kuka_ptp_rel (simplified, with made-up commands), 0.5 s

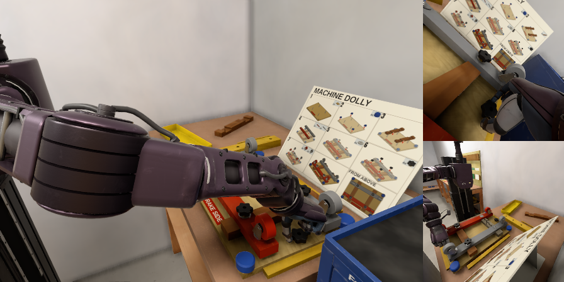R joints 94 59 -121 84 68 -30 42, 573 -339 37, 0 0 -100, 100 1 0, 23, tips 13 15 104, 13 62 105, 5 38 53, -8 35 47, -18 35 43. Torso joints 647. Base. Camera 286 -645 435, 30 86 -41, 93 -36 -7

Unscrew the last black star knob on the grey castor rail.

PTP_REL {A1 6.04, A2 1.76, A3 2.66, A4 5.81, A5 -1.34, A6 -10.47, A7 5.68}
GRIP(39.9)
SET_thumb({thumb_x -0.1, thumb_y -9.4, thumb_z 0.1})
SET_index({index_x -0.1, index_y 11.2, index_z 0.1})
SET_middle({middle_x 0.0, middle_y -1.1, middle_z 7.8})
SET_ring({ring_x 0.2, ring_y -0.3, ring_z 4.4})
SET_little({little_x -0.2, little_y -1.8, little_z 4.1})
